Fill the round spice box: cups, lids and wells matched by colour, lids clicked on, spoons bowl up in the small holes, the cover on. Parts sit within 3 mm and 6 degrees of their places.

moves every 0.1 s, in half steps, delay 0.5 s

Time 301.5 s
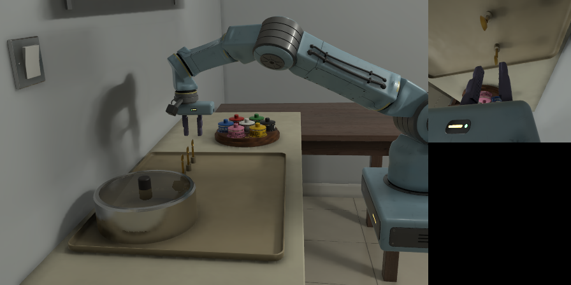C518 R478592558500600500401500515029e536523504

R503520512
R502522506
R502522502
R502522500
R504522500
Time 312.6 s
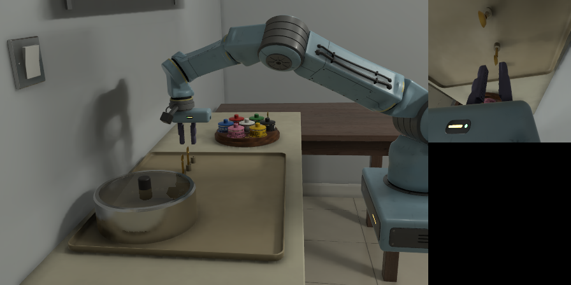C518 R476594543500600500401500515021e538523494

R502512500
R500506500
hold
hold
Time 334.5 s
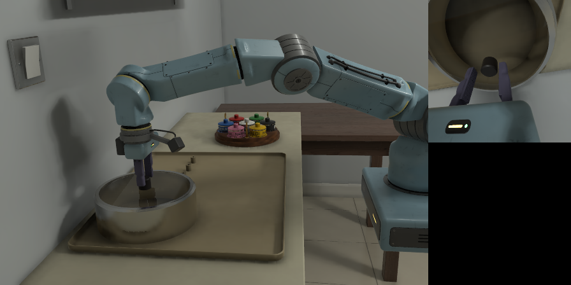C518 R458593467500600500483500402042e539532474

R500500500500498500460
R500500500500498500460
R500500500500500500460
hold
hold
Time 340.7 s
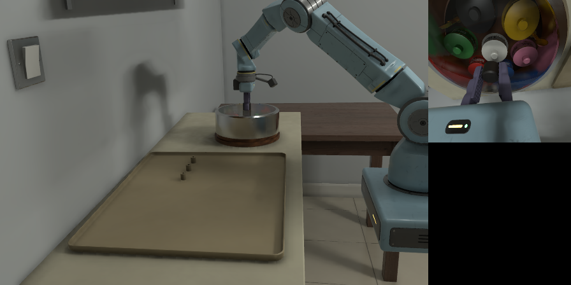C518 R524589618499600499483499402027e559507551

R502530502498500498500
R502520502
R504508502
R504504502
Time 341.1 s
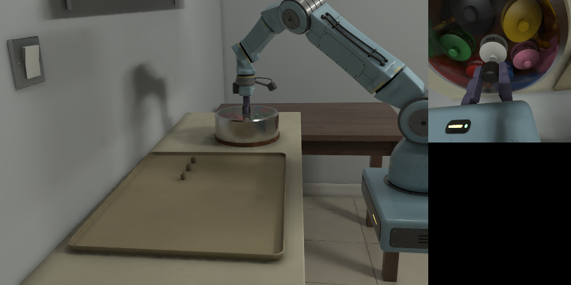C518 R524592617499600501483501401028e558507551

hold
hold
R504506502498500498525
hold
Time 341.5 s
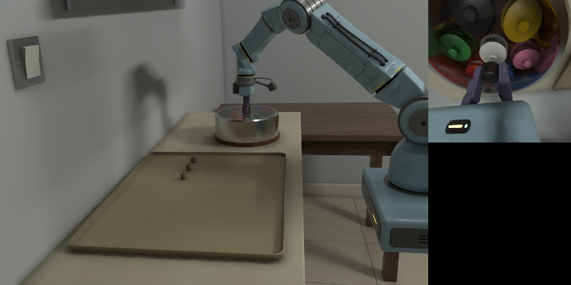C518 R524592617499600501483501401027e558507551

hold
hold
hold
hold
R500500502
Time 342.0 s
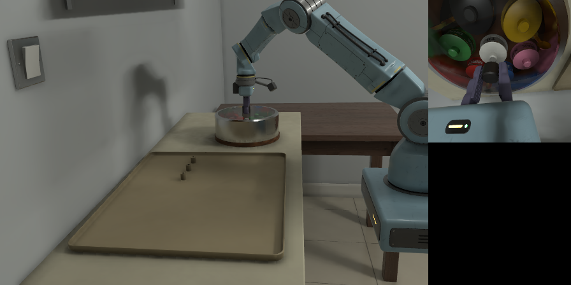C518 R524592617499600501483501401030e559507550

R500490500
R502468498
R504438498
R515428485
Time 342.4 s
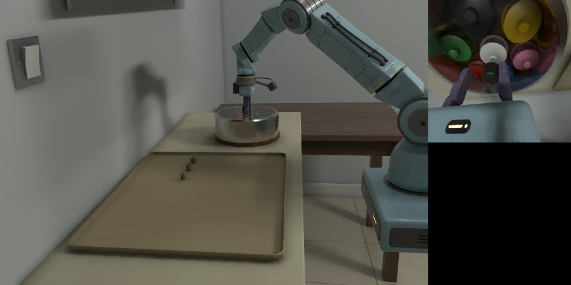C518 R524592617500600501483501401051e558507551

R535434463e533448460
R551452450e538444449
R554474448
R545492457
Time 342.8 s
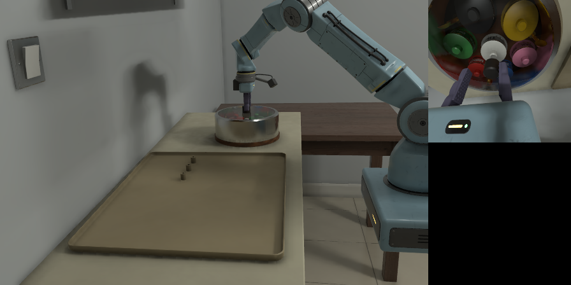C518 R524588617500600500483500401052e559506550

R532498468
R519500481
hold
hold
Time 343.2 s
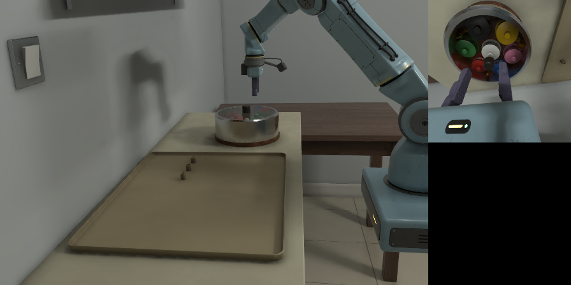C518 R532575609500600500483500401052e567496542

R500500500
hold
hold
hold
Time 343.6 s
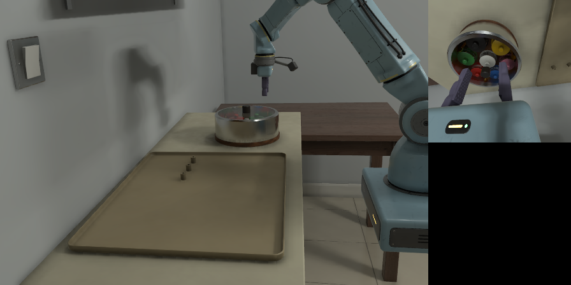C518 R538574603500600500483500401052e572489537

hold
hold
hold
hold
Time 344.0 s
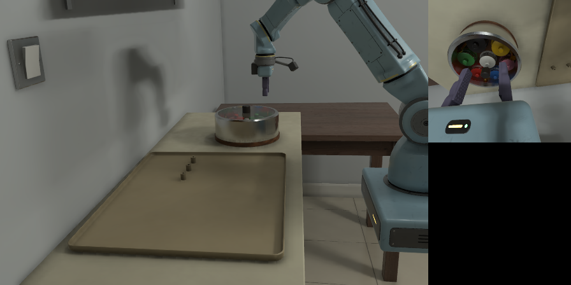C518 R539574603500600500483500401052e573489537

hold
hold
hold
hold
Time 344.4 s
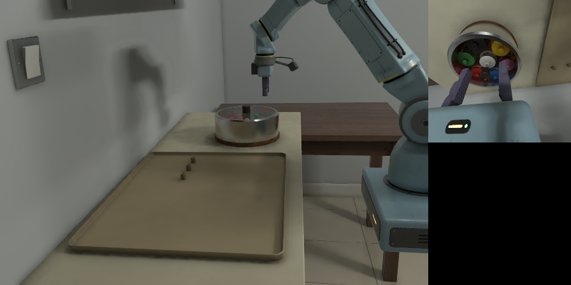C518 R539574603500600500483500401052e573489537

done
